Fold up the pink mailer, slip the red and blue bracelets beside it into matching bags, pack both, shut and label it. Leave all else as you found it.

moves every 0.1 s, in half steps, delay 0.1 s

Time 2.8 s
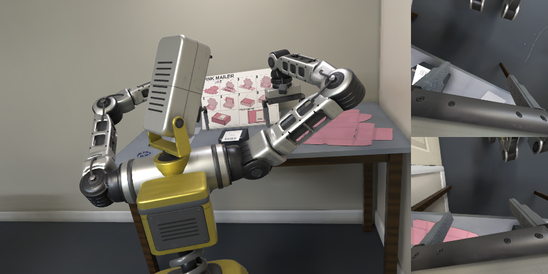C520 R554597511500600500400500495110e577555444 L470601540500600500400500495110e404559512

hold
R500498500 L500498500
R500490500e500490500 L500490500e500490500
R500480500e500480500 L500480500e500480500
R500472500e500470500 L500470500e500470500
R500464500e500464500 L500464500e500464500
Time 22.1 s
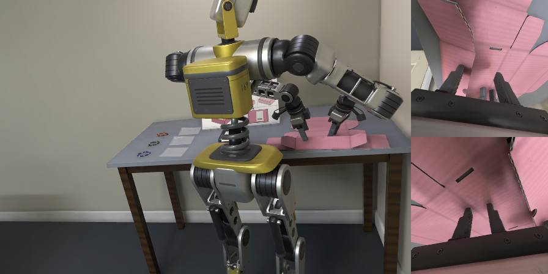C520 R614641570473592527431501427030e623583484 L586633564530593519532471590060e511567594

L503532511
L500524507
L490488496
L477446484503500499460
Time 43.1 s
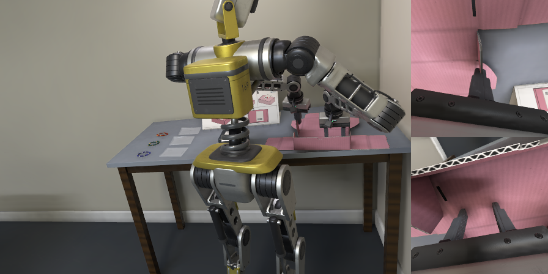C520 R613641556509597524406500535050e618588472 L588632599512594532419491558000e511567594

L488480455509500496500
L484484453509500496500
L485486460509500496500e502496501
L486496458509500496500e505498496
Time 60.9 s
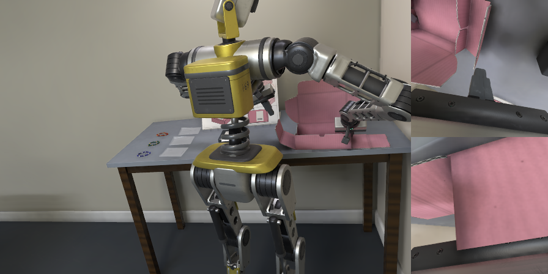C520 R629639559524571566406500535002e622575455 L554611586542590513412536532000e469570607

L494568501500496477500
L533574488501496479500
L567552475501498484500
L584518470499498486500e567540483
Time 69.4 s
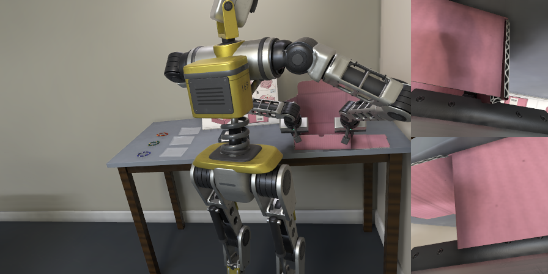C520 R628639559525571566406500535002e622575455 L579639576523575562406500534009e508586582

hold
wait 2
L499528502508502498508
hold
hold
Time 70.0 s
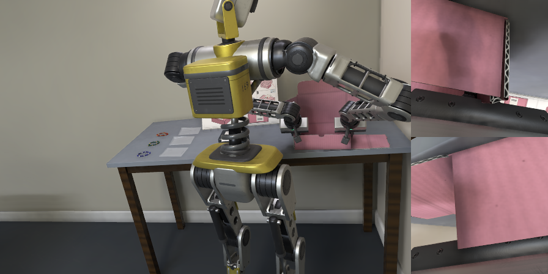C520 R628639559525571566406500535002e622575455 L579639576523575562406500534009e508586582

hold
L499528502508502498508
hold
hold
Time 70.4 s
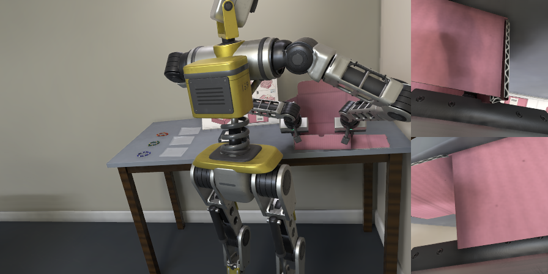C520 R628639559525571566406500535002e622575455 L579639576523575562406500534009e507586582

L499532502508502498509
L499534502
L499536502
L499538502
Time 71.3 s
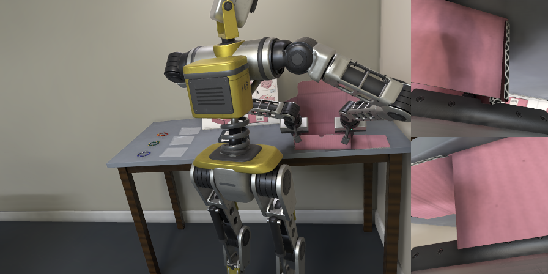C520 R628639558525571566406500535002e622575455 L579639576523576561406501534009e507586582

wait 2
L498522503509502501508
L498508503507502504500e507496500
L496500502506502509500
L496494502509500512500
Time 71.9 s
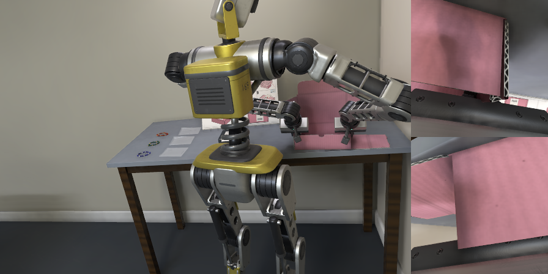C520 R628639558525571566406500535002e622575455 L579639575522576561406500535010e508585582

L498494503508500510500
hold
L499508506507498504500
L499518506511498502500
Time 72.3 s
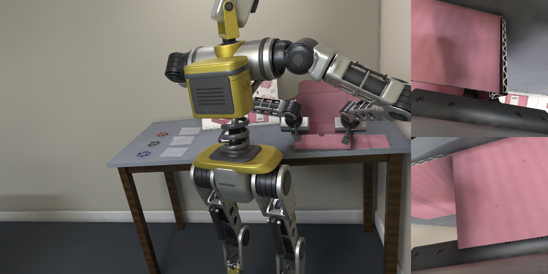C520 R628638558524571566406499535002e623575455 L578638575520577561407495536010e509584582

L499526506
L499532506512498503508
L497534505
hold
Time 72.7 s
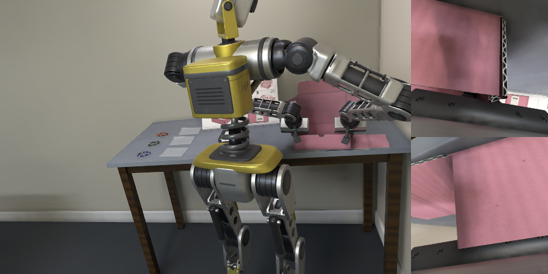C520 R628639559525571566406500535002e622575455 L579639576521576562407496536011e509585581

hold
hold
hold
L498522503508498502490
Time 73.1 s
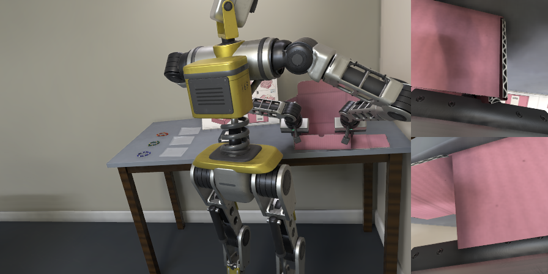C520 R628639559525571566406500535002e622575455 L579639576521575562407496536011e509585581

L498510503504496500500
L494502506503498502500
L491496506502500504510
L488494509502500504507
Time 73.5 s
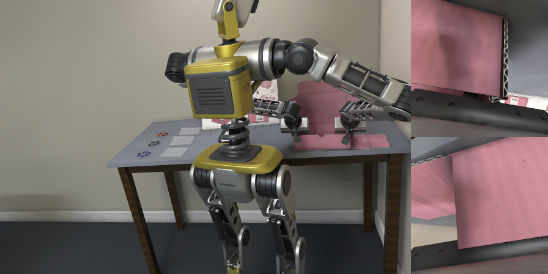C520 R628639559524571566406500535002e622575455 L579638576522576561406498535009e508585582

L489498507
L492502505
L494504506
L494510506503498502500
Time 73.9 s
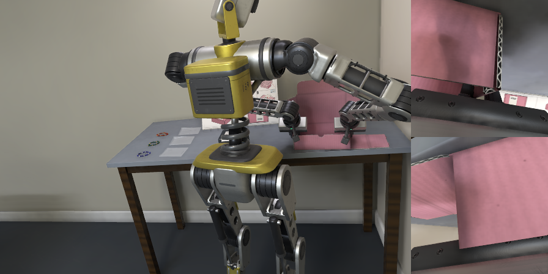C520 R628639559524571566406500534002e622575455 L577638576521576562407498535017e507585583

L494520506506498501500e502500497
L494530506507500500500
L492540505506500501500
L492540505
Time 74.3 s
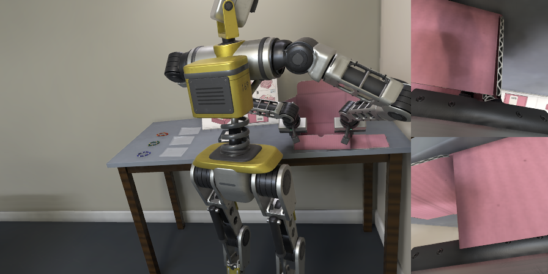C520 R628639559524571566406500535002e622575455 L578638576523574563407499536016e507585583

hold
hold
hold
hold
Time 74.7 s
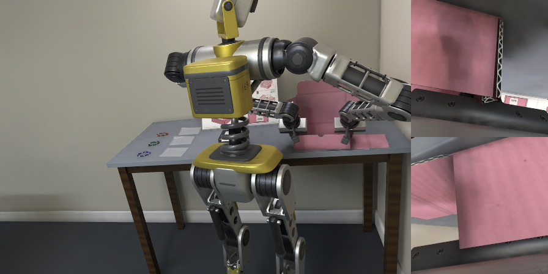C520 R628639559524571566406500534002e622575455 L577639576522576561407499536016e507585583

L496518507509498501500
L500502504502498501500
L504490505491498504500
L510480504477498507510
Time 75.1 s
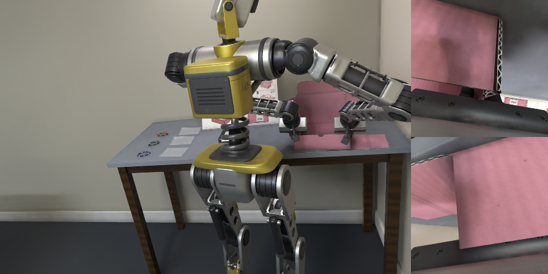C520 R628639559524571566406500535002e622575455 L577639575521579558406499535016e506585583

L512480500462500512500
L511488497455500517500e503482514
L506496499469500512500
L503498499488500504500
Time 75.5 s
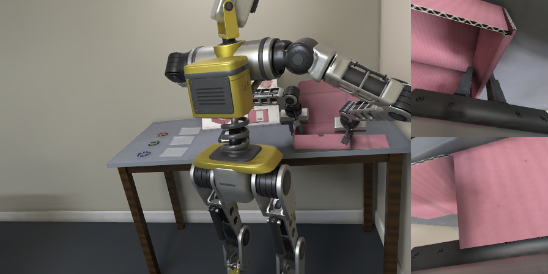C520 R628639559525571566406500535002e622575455 L579635576513593534406500535026e506583586

L500502500
hold
L500502500506500499497
L497508501524500496500
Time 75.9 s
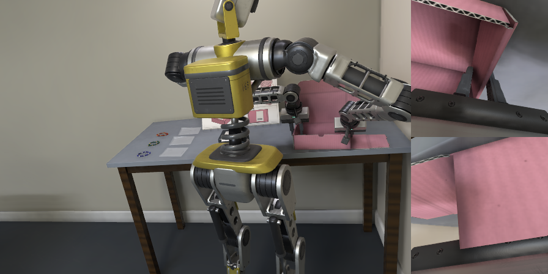C520 R628639559525571566406500535002e622575455 L579635576512594532406500535025e506582586

L496512502545500492500
L496516502552502492500
L496516502546502493497
L490514505532502498500
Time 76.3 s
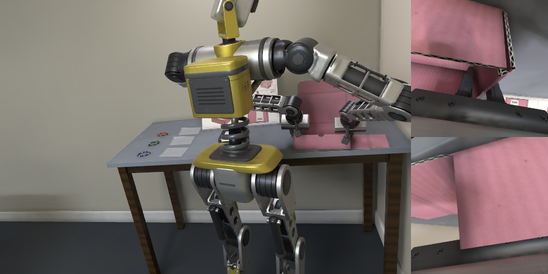C520 R628639559525571566406500535003e622575455 L579637576516582555406495535024e509584583

L484512507517502503500
L483522504510500504500
L486530503511502502500
L487536502510502499500e497508493
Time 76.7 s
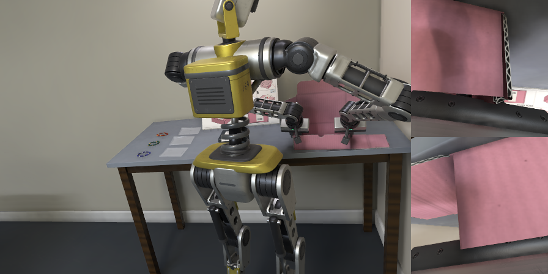C520 R628639559524571566406500534002e622575455 L578638577517572567406491534021e510584580

L487540502509502501500
L487542502509502501500
L487542502
hold
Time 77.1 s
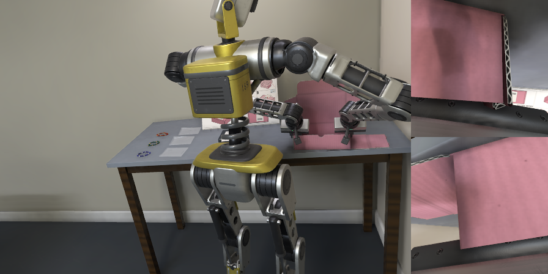C520 R628639559524571566406500534002e622575455 L578638577518573567406491534021e511584580

hold
L486540503
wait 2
L487540506514502499497
L488540509
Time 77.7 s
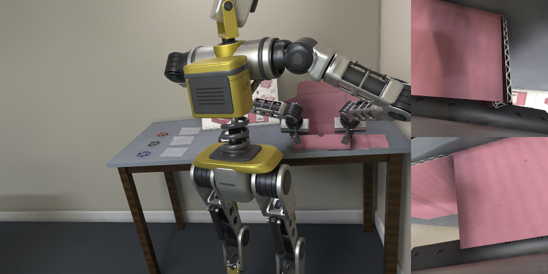C520 R628639559524571566406500534002e622575455 L578638576518574565407492535021e510584581

L488540509516502501497
L486540510
L486540510516500501497
hold
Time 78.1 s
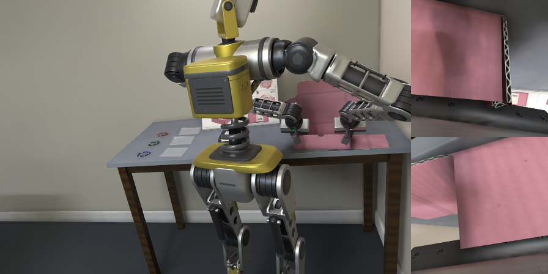C520 R628639559524571566406500534002e622575455 L578639576519574565407493536016e510584581

L484540511517498503497
hold
hold
R502502501500500500500
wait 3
R503502502500500500523
hold
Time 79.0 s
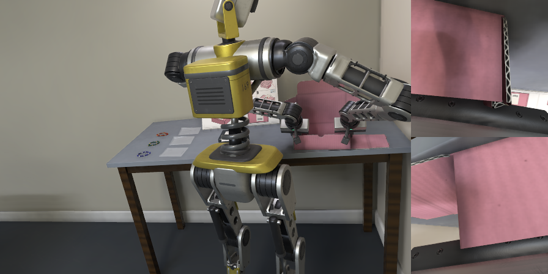C520 R628639559524571566406500534002e622575455 L578639576520574564407493536014e510584581

hold
R502504501
hold
L486540510516500501497
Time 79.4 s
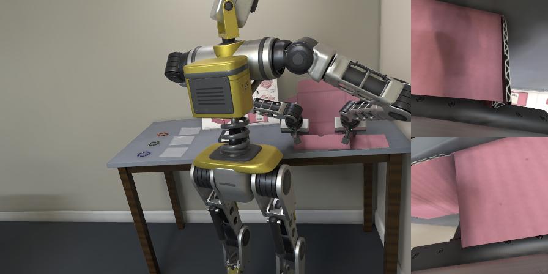C520 R628638559524571566406500534025e622575455 L578638576519574565407492536013e510584581

R498494492
R489468465502502501500
R482442442503502499500
R476432431
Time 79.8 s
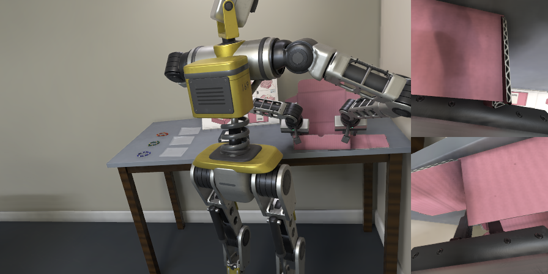C520 R627634553525571566406500535025e623571452 L578638576518574565407492536013e510584581

R475436445496494500500
R478450470486480501500
R484468495477470502475
R485488517473466502500
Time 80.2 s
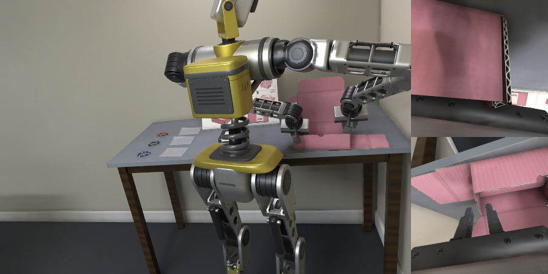C520 R622622543519575563404502526025e629549447 L578638576519574565407492535013e510584581

R482502529473464502500
R479508534470458503500e501570536
R477508537463452503500
R477518542465450504500
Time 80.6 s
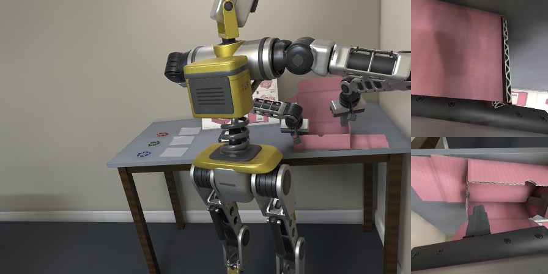C520 R618621549503587549400504498000e630555451 L578638576519574565407492535013e510584581

R478544540475462503500
R486558531486480501500
R492538516494492499500
hold
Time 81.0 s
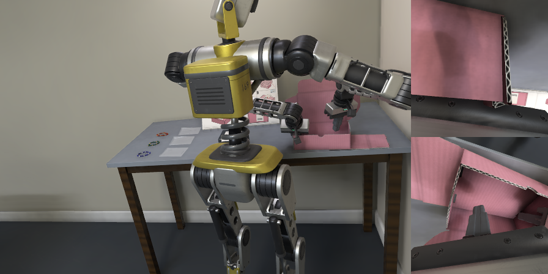C520 R613630556491594533403500475000e629572466 L578638576519574565407492535013e510584581

R503502499500500500500
hold
R503502502
L488534509513500501503
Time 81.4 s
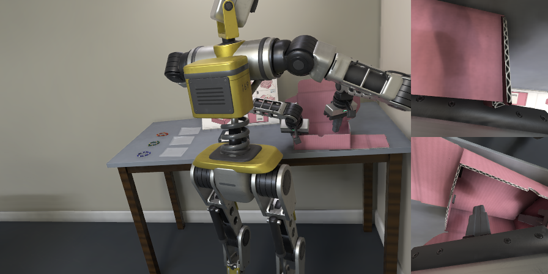C520 R613630556492594533403500475000e628573467 L578638576519574565407492535013e510584581

L491518504509498501500
L494502499505496496504
L499490497499498486500
L506484494494500475507
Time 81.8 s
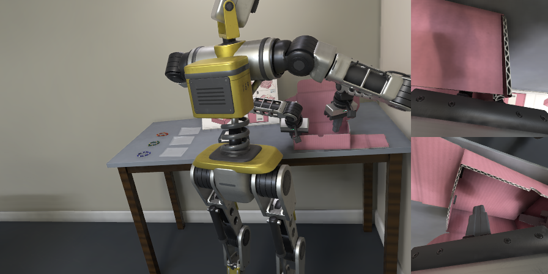C520 R613630556491594533403500475000e628573467 L577638576518575563406494534020e510584581

L512486496491500469500
L514494497493500470500
L508498498497500482500
L503504499
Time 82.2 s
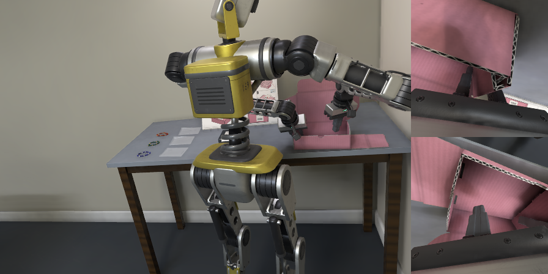C520 R613630556492594533403500475000e628573467 L580636575533574559407515533027e504586584

L500516500503500499500
L501526503506500499500e504504493
L501530503507498497500e504504490
L498534503506498499500
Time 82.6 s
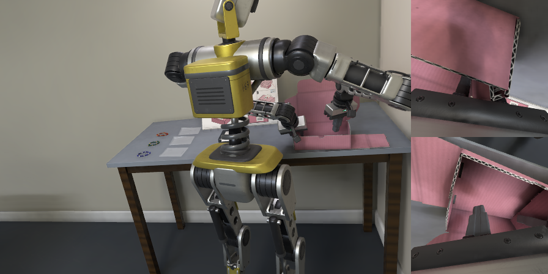C520 R613630556492594533403500475000e628573467 L580637575534572561407516534027e504586584

L498534503
L498532503504500500500
hold
L498530503507500500500
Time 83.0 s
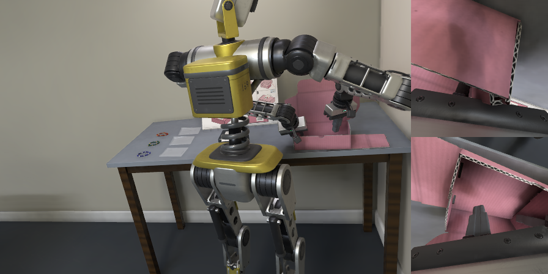C520 R613630556492594533403500475000e628572467 L580638575534572561407517533028e504586583

hold
hold
hold
hold
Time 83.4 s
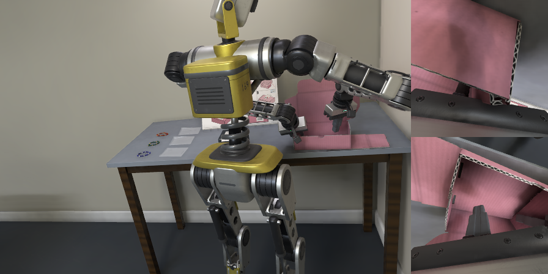C520 R613630556492594533403500475000e628573467 L580638575534572561407516533028e504586583

hold
hold
hold
hold
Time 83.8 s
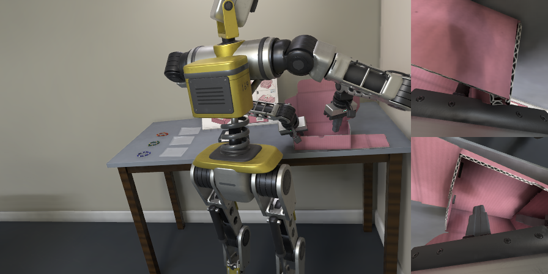C520 R613630556492594533403500475000e628573467 L580638575534572560407516533028e504586583

hold
hold
hold
hold
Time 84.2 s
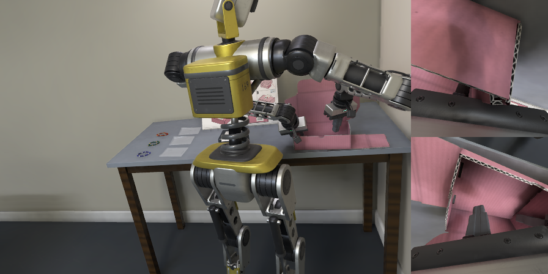C520 R613630556492594533403500475000e628573467 L580638575534572560407516533028e504586583

hold
hold
hold
hold
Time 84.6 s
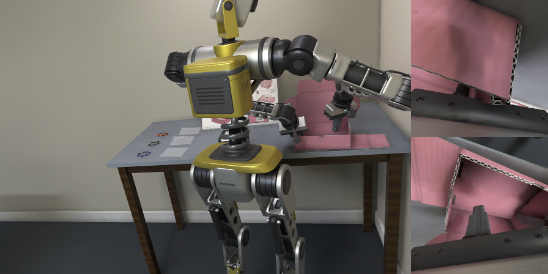C520 R613630556492594533403500475000e628572467 L580638575534572560407516533027e504586583

hold
hold
hold
hold
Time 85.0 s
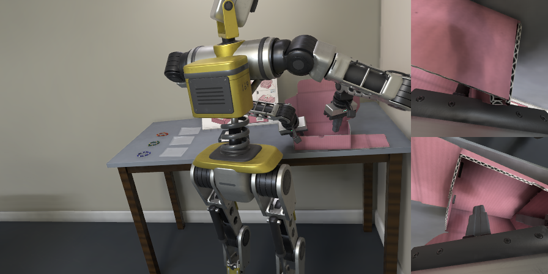C520 R613630556492594533403500475000e628572467 L580638575534572560407516533027e504586583

hold
hold
hold
hold
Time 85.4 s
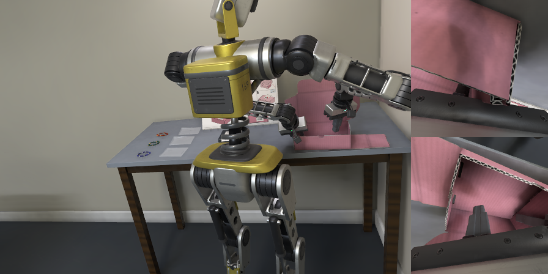C520 R613630556492594533403500475000e628572467 L580638575534572560407516533027e504586583

hold
hold
hold
hold
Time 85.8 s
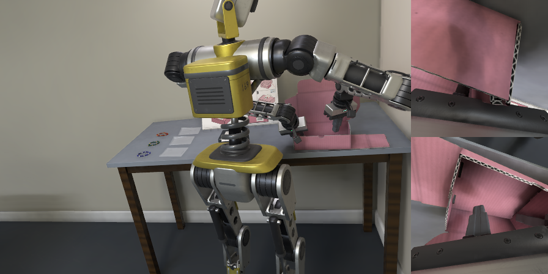C520 R613630556492594533403500475000e628573467 L580638575534572560407516533027e504586583

hold
L494528506512500507500
L490526508516500517500
L486526508519500523500
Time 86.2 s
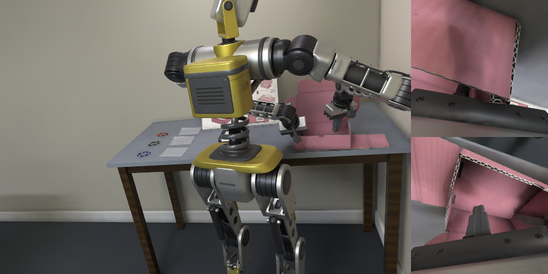C520 R613630556492594533403500475000e628573467 L580638575531573561407512533027e505586583

L485526509519500526500
L485526509517500522500
L489526507513498513500
L489528507
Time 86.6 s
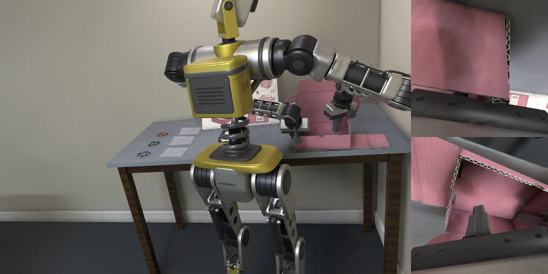C520 R613630556492594533403500475000e628572467 L579638575523573564407498536028e508585581

hold
L502502501500500500500
hold
hold
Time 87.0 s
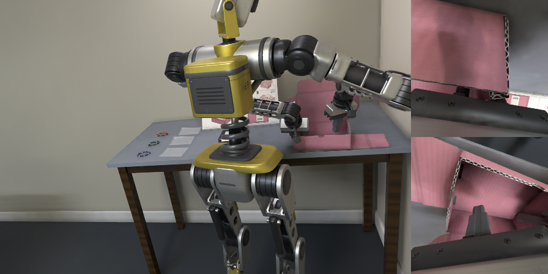C520 R613630556492594533403500475000e628573467 L579638575523575562407498537027e508585581

hold
hold
L497504501503498502497
L492504502503496502500
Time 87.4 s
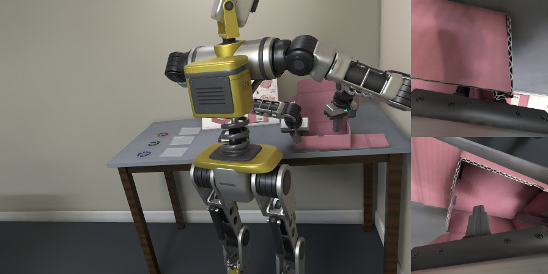C520 R613630556492594533403500475000e628572467 L579638575523574563407498536027e508585581

L489506503502494504497
L488504504506494506500
L491504504507496507497
L495504504507500504500
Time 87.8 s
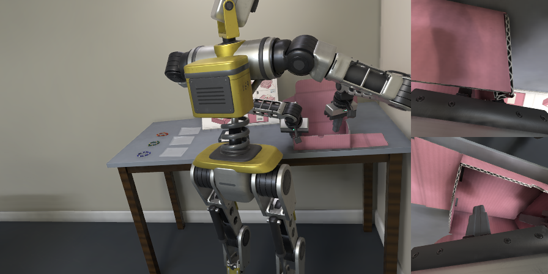C520 R613630556492594533403500475000e628572467 L578637576518573566406494533020e509585580

L498504503505500503497
hold
L498506503503500502497
L497512505507500500500
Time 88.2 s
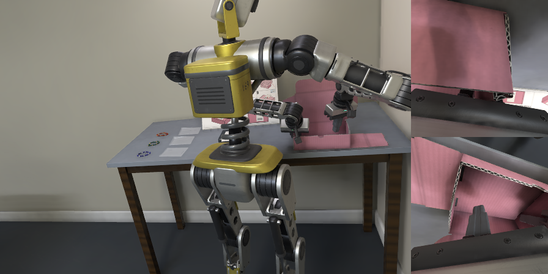C520 R613630556492594533403500475000e628572467 L578637576518573566406493533018e510585580

L499520506510500499497
L498530508512502500500
L498540508511502502500
L496542510
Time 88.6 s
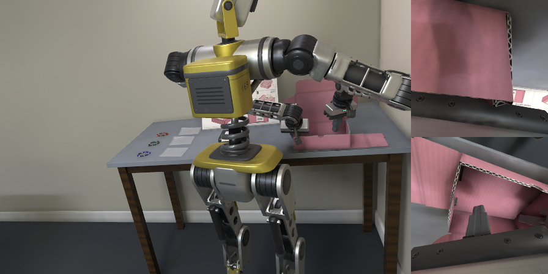C520 R613630556492594533403500475000e628572467 L578637576519570568406494533018e509585579

hold
L496542510508500502500
hold
hold
L496540510510500504491
